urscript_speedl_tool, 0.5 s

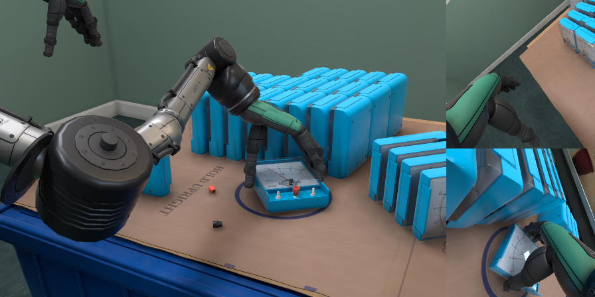R 86 349 704, 5 97 -25, 98 0 20, 96, tips 14 -7 124, 21 105 123, 4 102 125, -13 102 122, -28 101 104. L -298 162 931, 0 100 0, -55 0 -83, 96, tips 15 12 123, 21 -106 124, 4 -106 125, -13 -107 122, -28 -104 102. Camera 992, -1 39 92, 100 3 0

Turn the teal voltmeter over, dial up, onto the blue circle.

speedl(in_tool([0.000, -0.001, 0.000, 0.00, 0.00, 0.02]), a=5) # right
rq_move(0) # right
set_thumb([0.003, -0.048, -0.008]) # right
set_index([0.000, 0.025, -0.010]) # right
set_middle([-0.001, 0.026, -0.001]) # right
set_ring([0.000, 0.020, -0.002]) # right
set_little([0.000, 0.005, -0.003]) # right
speedl(in_tool([0.000, 0.000, 0.000, 0.00, 0.00, 0.00]), a=5) # left
rq_move(0) # left
set_thumb([0.000, 0.000, 0.000]) # left
set_index([0.000, 0.000, 0.000]) # left
set_middle([0.000, 0.000, 0.000]) # left
set_ring([0.000, 0.000, 0.000]) # left
set_little([0.000, 0.000, 0.000]) # left
